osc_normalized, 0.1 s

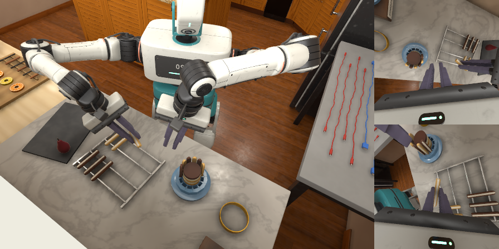R 400 -120 1002, -10 45 -89, 58 -70 -42, 14. L 448 18 1075, 0 -23 -97, -1 -97 23, 17. Base. Camera 812 98 1618, -63 -6 -77, -15 99 5

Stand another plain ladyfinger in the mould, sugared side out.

[0.009, 0.029, 0.028, 0.021, 0.147, -0.271, 0.84, -0.029, -0.039, 0.042, -0.068, -0.004, -0.002, 0.74, 0.000, 0.000, 0.000]
